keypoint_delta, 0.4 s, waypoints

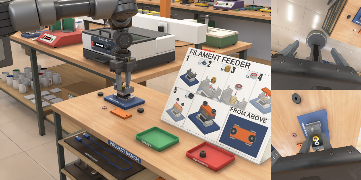R -55 524 1402, 0 100 0, 75 0 66, 36. L -460 263 1510, 0 100 0, 73 0 -68, 110. Base. Camera 596, 0 36 93, 100 1 0

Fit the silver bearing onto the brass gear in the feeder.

R498463499500500499500500499 L500500500 B500500500
